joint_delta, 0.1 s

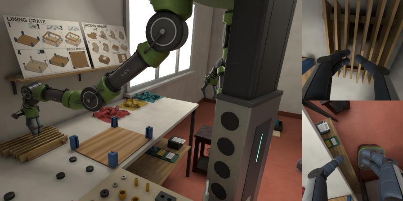R joints 51 -3 136 34 -105 141, 338 -446 176, 0 0 -100, -100 -9 0, 44, tips 0 -31 146, 12 30 146, -12 30 146. L joints 32 43 52 8 -60 166, 662 570 81, -8 -3 -100, 94 33 -9, 12, tips 0 15 145, 12 -14 147, -12 -14 147. Torso joints 609. Base. Camera -393 680 553, 73 -61 -31, -63 -77 2

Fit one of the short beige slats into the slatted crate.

R500500500500500500501t500500500i500501500m500501500 L501502479502518496501t500499501i500500500m500500500
